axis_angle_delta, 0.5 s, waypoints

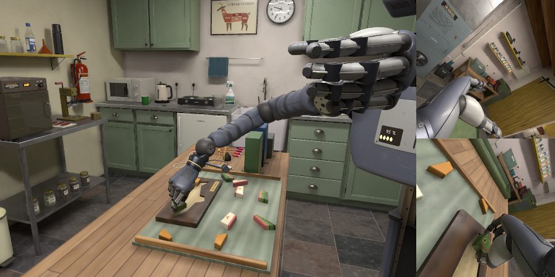R 437 -523 878, 20 -28 -94, 83 56 1, 28, tips 15 17 124, 15 75 125, 7 45 63, -10 43 56, -22 42 51. L 572 78 1371, 77 -63 -1, -63 -77 12, 96, tips 15 12 123, 21 -106 124, 4 -106 125, -13 -107 122, -28 -104 102. Base. Camera 826 288 1358, -51 -82 -26, -85 53 1

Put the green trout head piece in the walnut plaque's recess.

right position: -0.1 0.1 -0.7; rotation: -0.64 -0.56 0.53 1.9; gripper: 1.3; thumb: 0.0 1.2 -0.2; index: 0.1 -1.2 -0.2; middle: 0.0 0.0 0.0; ring: 0.0 0.0 0.0; little: 0.0 0.0 0.0
left position: 0.0 0.0 0.0
base: 0.0 0.0 0.0
